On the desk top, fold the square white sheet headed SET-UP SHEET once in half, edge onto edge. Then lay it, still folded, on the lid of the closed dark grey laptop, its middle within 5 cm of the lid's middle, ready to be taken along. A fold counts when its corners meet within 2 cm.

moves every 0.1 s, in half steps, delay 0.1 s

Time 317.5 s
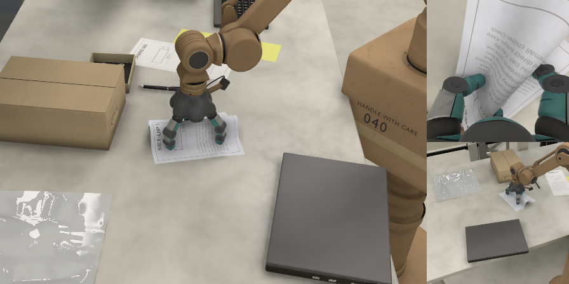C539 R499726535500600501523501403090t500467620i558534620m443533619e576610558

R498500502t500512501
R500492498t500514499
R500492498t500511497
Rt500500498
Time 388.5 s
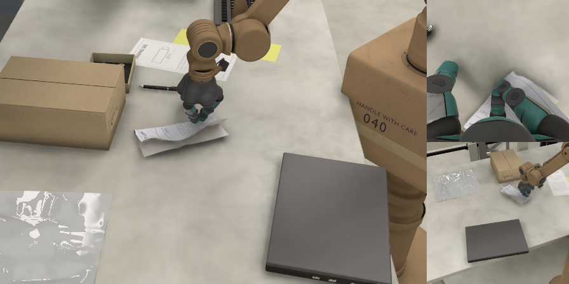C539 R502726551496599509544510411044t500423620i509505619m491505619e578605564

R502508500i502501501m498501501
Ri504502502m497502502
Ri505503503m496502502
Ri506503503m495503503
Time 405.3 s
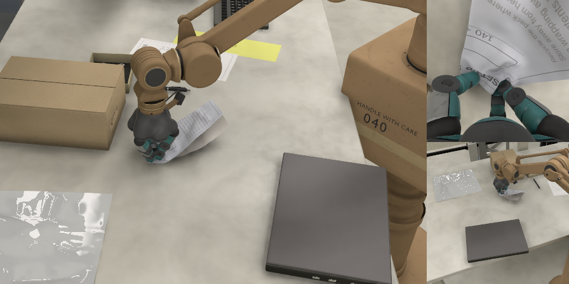C539 R478726514501600498544498410023t500456619i509505620m491505620e569631550

hold
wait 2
Rt500487501
hold
hold
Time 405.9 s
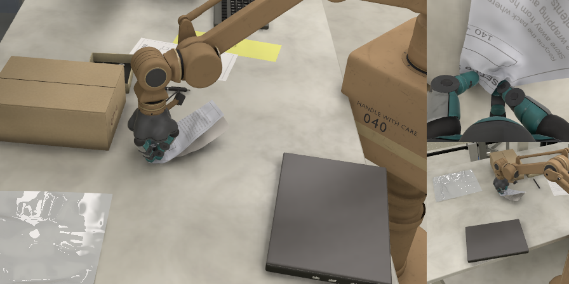C539 R478726514501600498544498410023t500455619i509505619m491505620e569631550

hold
hold
hold
hold
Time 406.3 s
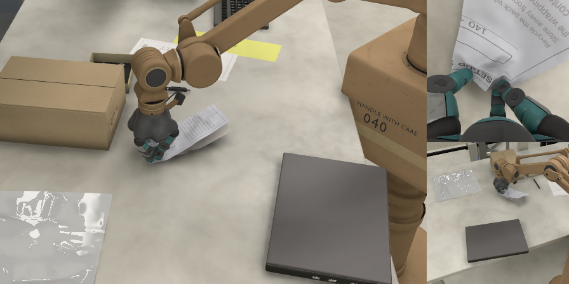C539 R478726514500600498544498410030t500445619i509505619m491505620e569631550

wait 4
Rt500488500
hold
hold
Rt500495500
hold
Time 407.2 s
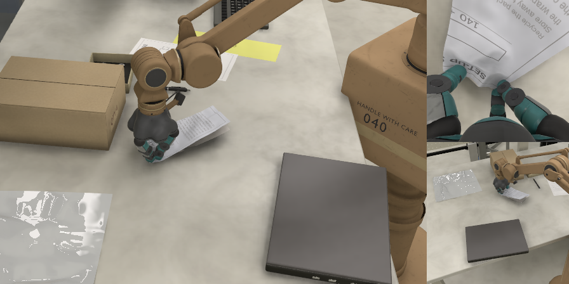C539 R478726514501600498544498410036t500435619i509505619m491505620e569631550

hold
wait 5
R500500502
R500494502
R500486502
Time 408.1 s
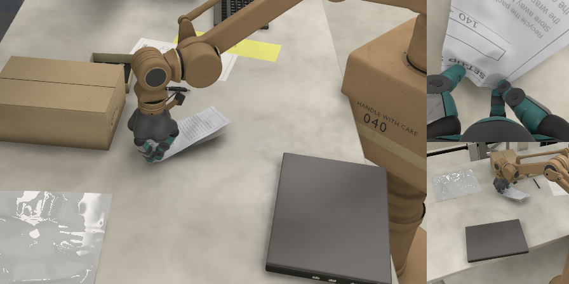C539 R478726514501600498544498410037t500434619i509505619m491505620e569631550

R500478500
R500462500
R502446500
R506428506
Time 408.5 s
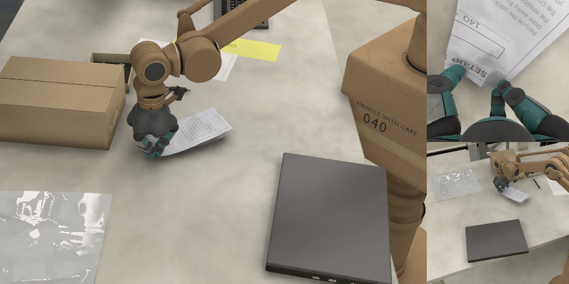C539 R477720514501600497544497410038t500434619i509505620m491505620e571626551

R513420511
R530430524
R546448535
R549462537
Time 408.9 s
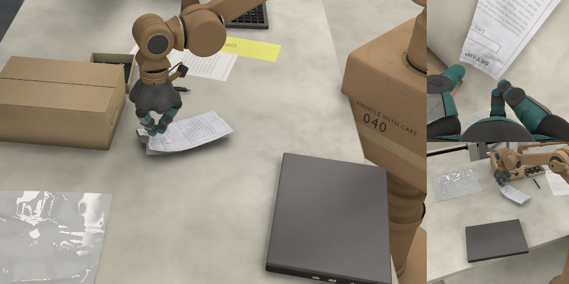C539 R480707517501600497544497410038t500434619i509505620m491505620e574616553

R540472531
R523484519
hold
hold
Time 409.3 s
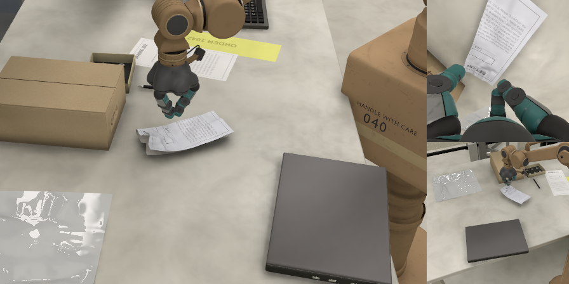C539 R488701523501600497544497410038t500434619i509505620m491505620e580605556

hold
hold
R523506511
R545514521
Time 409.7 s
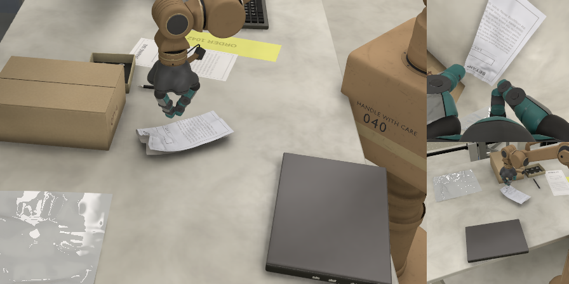C539 R488701523501600497544497410038t500434619i509505620m491505620e580605556

R568520532
R576522535
R581524537
R578522535
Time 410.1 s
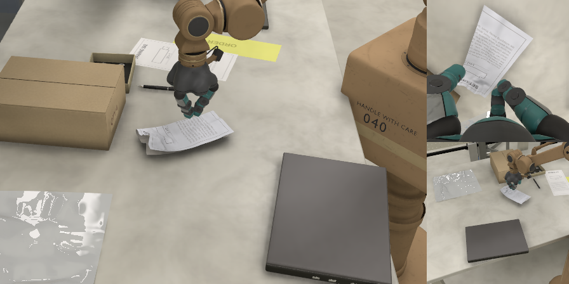C539 R502706529501600497544497410038t500434619i509505620m491505620e587595560

R568520532
R552516525
R529510514
R512502505
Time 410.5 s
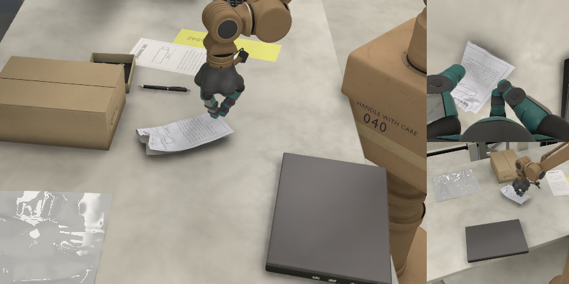C539 R514709535501600497544497410038t500434619i509505620m491505620e590592561

hold
hold
Rt500510500
hold
Rt500509500
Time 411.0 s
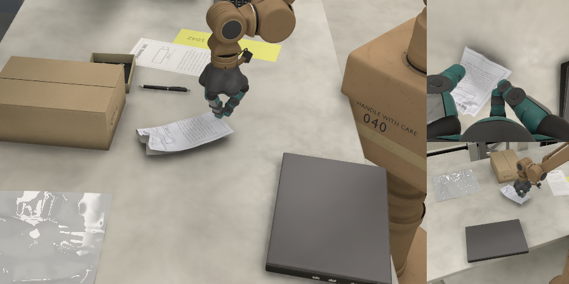C539 R516710536501600497544497410035t500437620i509505620m491505620e590591561

hold
hold
hold
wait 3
R500526500
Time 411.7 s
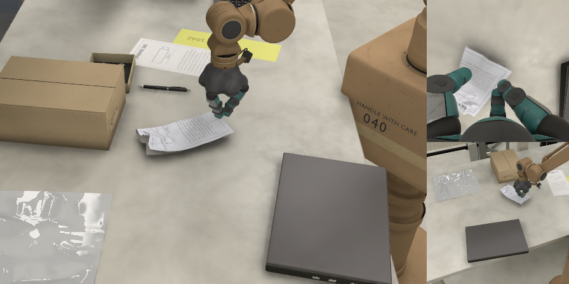C539 R516710536501600497544497410031t500444619i509505620m491505620e590591561

R502552498
R502568498
R504564498
R504552500
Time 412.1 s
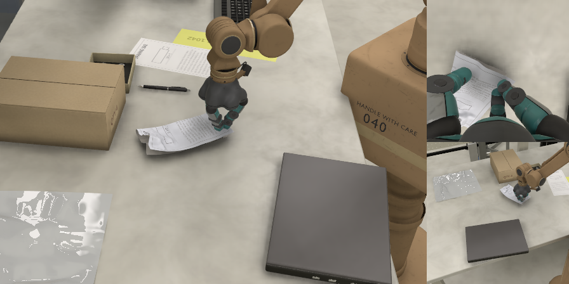C539 R516720535501600497544497410031t500444619i509505620m491505620e586596560

R502536500
R502518500
hold
R500506500498500498500
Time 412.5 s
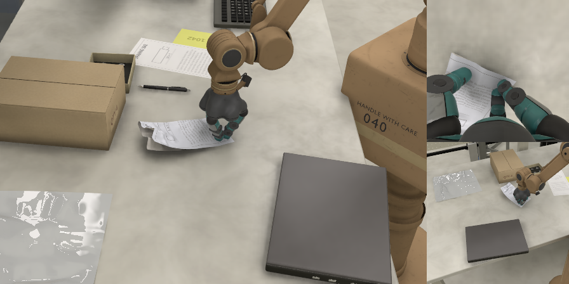C539 R516726535501600498544498410031t500443619i509505620m491505620e582601558

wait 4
Rt500508501
Rt500515501
hold
Rt500519499
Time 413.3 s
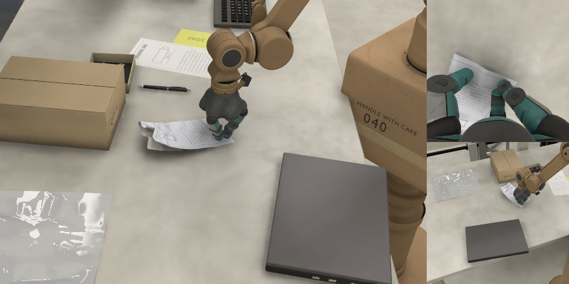C539 R516726536501600499544499410028t500449620i509505620m491505620e582601558

Rt500522496
Rt500522495
Rt500509498
Rt500494501
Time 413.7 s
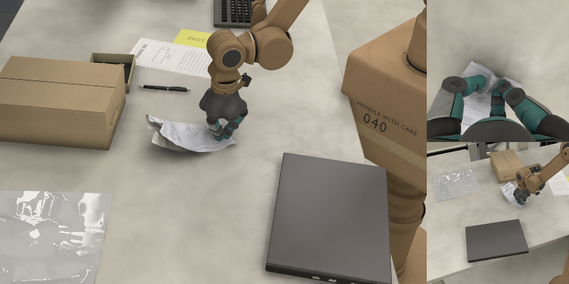C539 R516726535501600498544497410012t500472617i509505620m491505620e582601558

Rt500488503
Rt500489502
Rt500492502
hold
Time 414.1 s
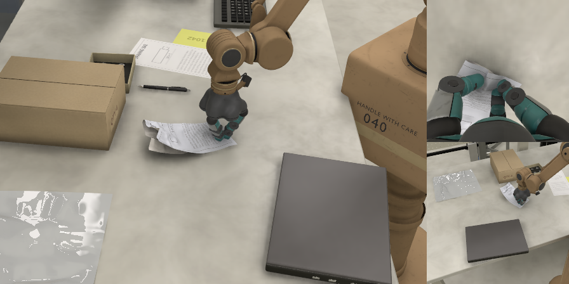C539 R517726535501600497544497410017t500464618i509505620m491505620e582601558

hold
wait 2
R500500500
R500494500
R500488500
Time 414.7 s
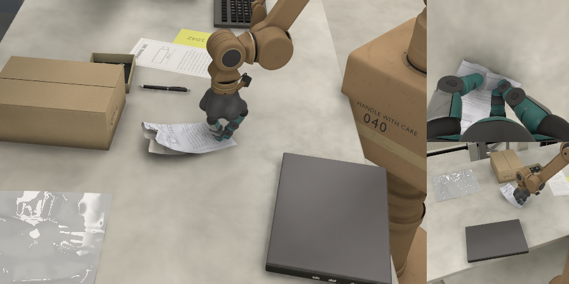C539 R517726535501600498544497410019t500462619i509505620m491505620e582601558

R500478500t500498500
R502458498
R504440498
R504434496
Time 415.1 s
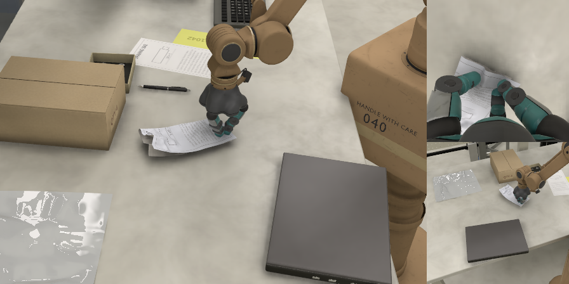C539 R516721535502600497544497410021t500458620i509505620m491505620e585598559

R504440496
R502462498
hold
hold
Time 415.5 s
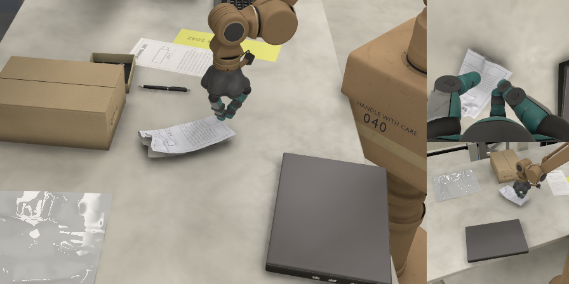C539 R517710534502600497544497410022t500458619i509505620m491505620e591591561

hold
hold
R491512519504500502500
R481526541510500505500
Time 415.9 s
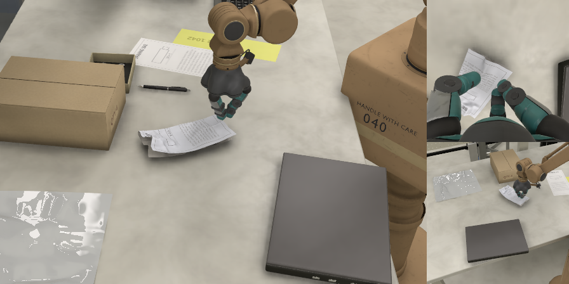C539 R517710534501600497544497410022t500458619i509505620m491505620e590591561

R472538560516502507500
R470542566519500509500
R477548554514500507500
R484550535510500505500
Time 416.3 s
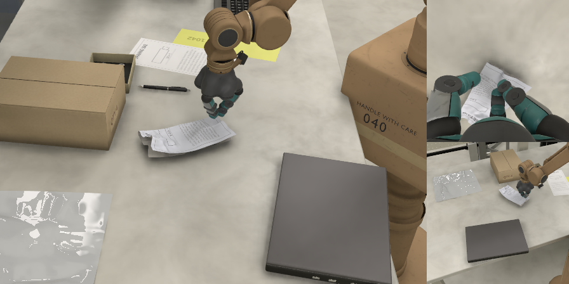C539 R512717545497600506544507410022t500458619i509505620m491505620e586595562

R493546516
R498532506
R498498500
R490468495
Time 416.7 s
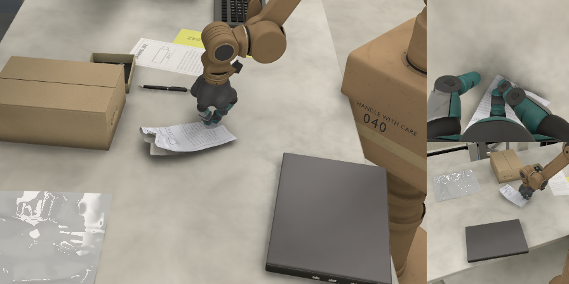C539 R510726550495599511544512411021t500458619i509505620m491505620e581601562

R473470488
R463488480
R471512486
R488526495
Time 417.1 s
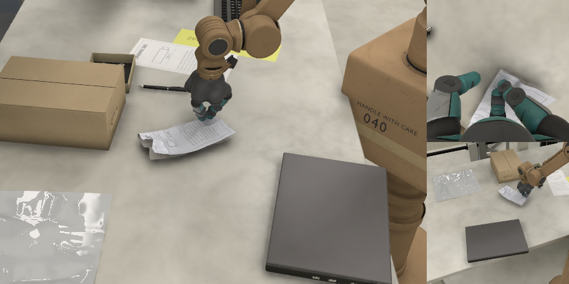C539 R504722547495599511544512411022t500458619i509505620m491505620e581602561

R500526500
R500518500
R496490498
R490468497
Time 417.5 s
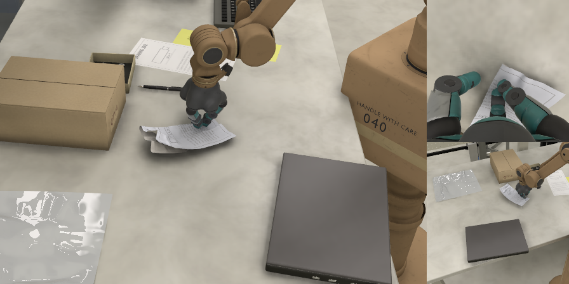C539 R504726546495599511544512411021t500458619i509505620m491505620e579604561

R475470488
R463488480
R469512486
R488526495
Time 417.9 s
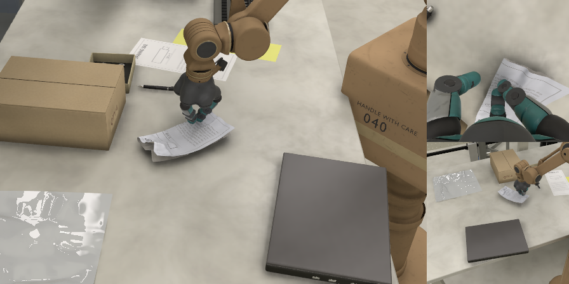C539 R498722544495599511544512411022t500458619i509505620m491505620e578606560

R500526500
R502520500
R500512500
hold
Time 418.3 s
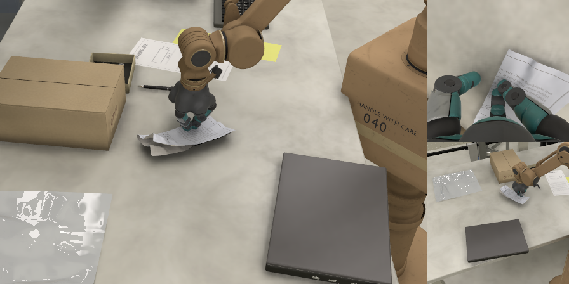C539 R497726543495599511544512411021t500458619i509505620m491505620e577608559

hold
Ri502501501m498501501
hold
Ri503502501m497502501
R500496500
R500478500
R486468495i501501501m499501501
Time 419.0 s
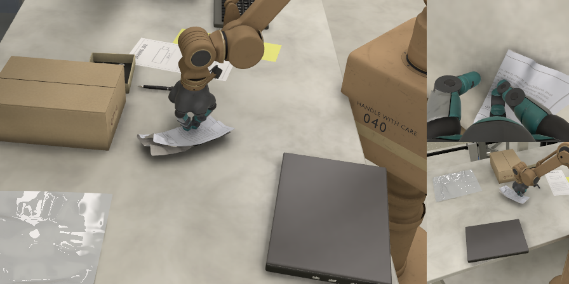C539 R497725543495599511544512411021t500458619i509505620m491505620e577607560

R463474486
R457496483
R473520490
R494528496
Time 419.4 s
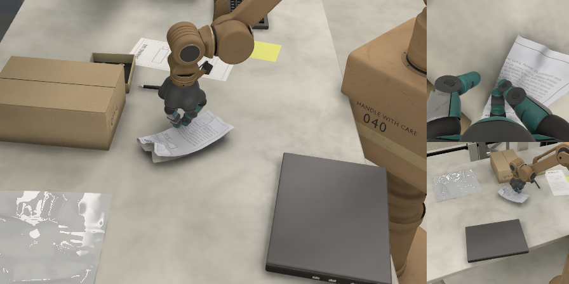C539 R491723541495599511544512411023t500458619i510506620m490506620e575611559

R502526500
R502506500
R500480502
R487470493
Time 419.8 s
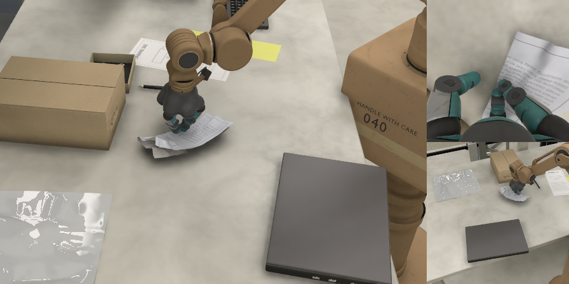C539 R491725541495599511544512411022t500458619i510506620m490506620e575612558

R467474480
R462496474
R477520485
R494528496
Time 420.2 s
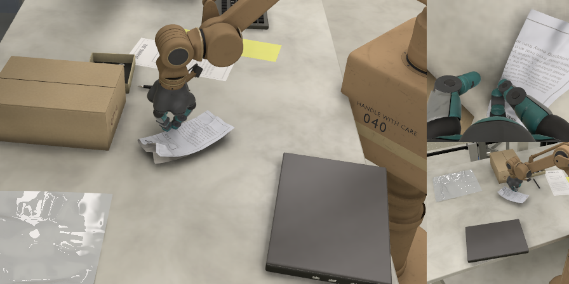C539 R485722537495599511544512411023t500458619i510506620m490506620e574614558

R502526502
R502518500
R500510500
Ri499500500m501500500
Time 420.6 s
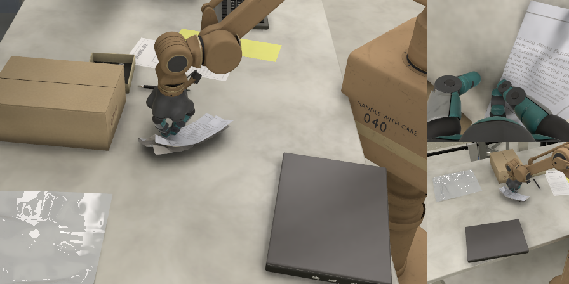C539 R485726537495599511544512411022t500458619i509505620m491505620e572617557

Rm501499499
Ri498499499m502499499
Ri497498498m503498498
R498496500i496498497m504498497
R498470500m505497496
R489458489i502501501m498501501
R476468472
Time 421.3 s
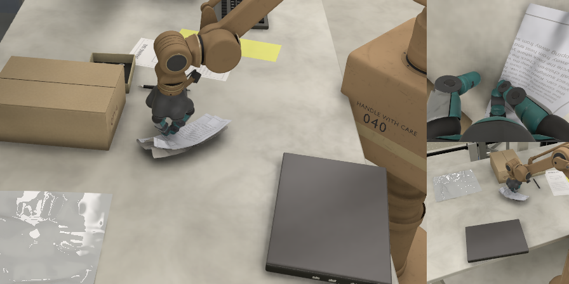C539 R484722537495599511544512411020t500458619i509505619m492505619e574615557

R472498466i500500501
R483526479
R496534496i499500500m501500500
R502530502
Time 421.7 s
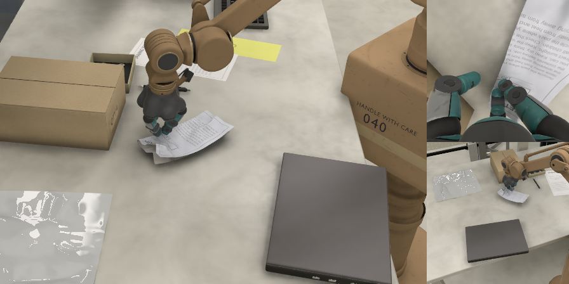C539 R480724532495599511544512411022t500458619i510506620m490506620e571621555

R502504502i501500500
R500466500m499500500
R487454491m499500500
R468466474i499500500
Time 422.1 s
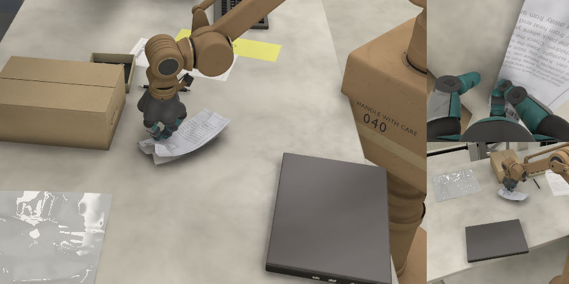C539 R480723532495599511544512411022t500458619i510506620m490506620e572620555

R462500470i498499499
R477532481m498501501
R494542496i499500500
R502532502
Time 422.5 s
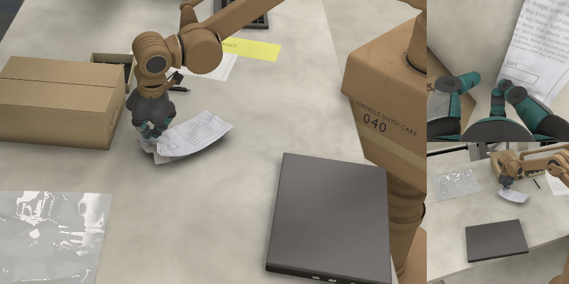C539 R475722527495599511544512411021t500458619i510506620m492505619e570626553

R502520500
R500510500
Ri499500500
hold
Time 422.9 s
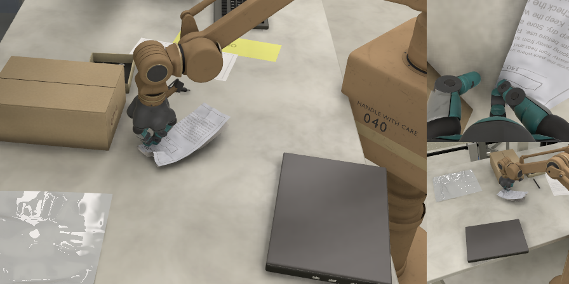C539 R475726527495599511544512411020t500458619i509505619m492505619e569628553

hold
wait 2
Ri499499499
R498492500i497498498
R498462500i496498497
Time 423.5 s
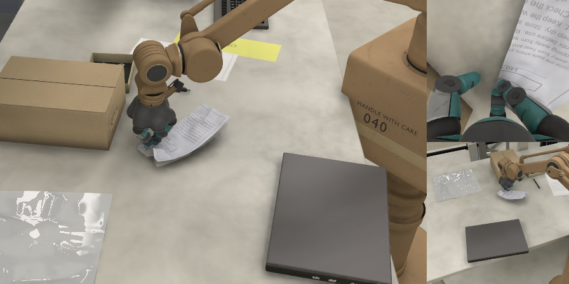C539 R475726527495599511544512411020t500458619i508505619m492505619e569629553

R500428500i498499499
R504402502i501500500
R527412508498500500500
R559442518494500498500i501501500
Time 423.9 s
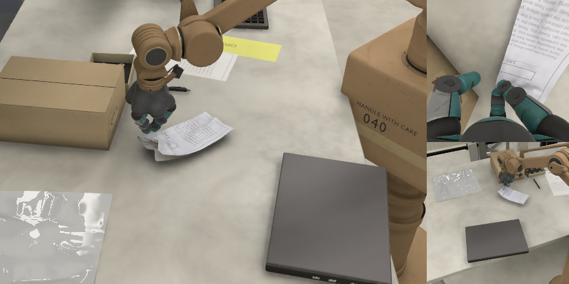C539 R475713527495599511544512411021t500458619i509505620m491505620e572621554

R588470528492500497500
R602486531492500495500i502501501
R604496531492500495500
R602498529492500495500
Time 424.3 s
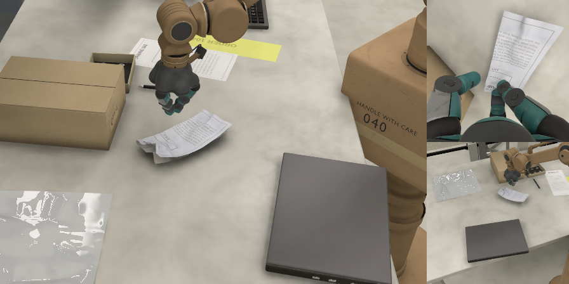C539 R493705533497600505544506410021t500458619i508505619m490506620e584599559

R592498528494500494500
R578498525494500494500
R555500516
R527500508
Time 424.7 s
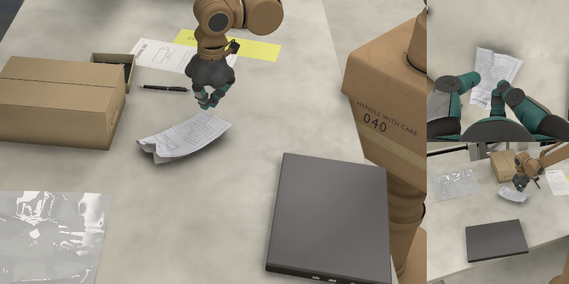C539 R511705538499600500544501410021t500458619i508505619m490506620e591590563

hold
hold
hold
hold
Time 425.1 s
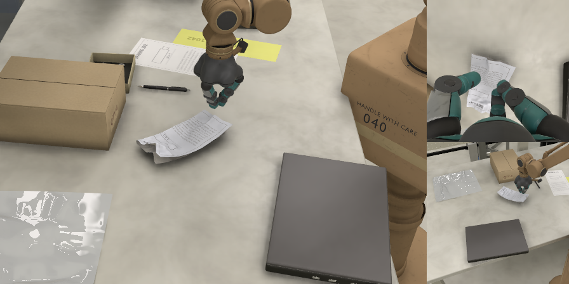C539 R513705539500600500544500410021t500458619i509505619m490506620e592590563

hold
R500498500
Re508506503
Re512510503
Re514514505
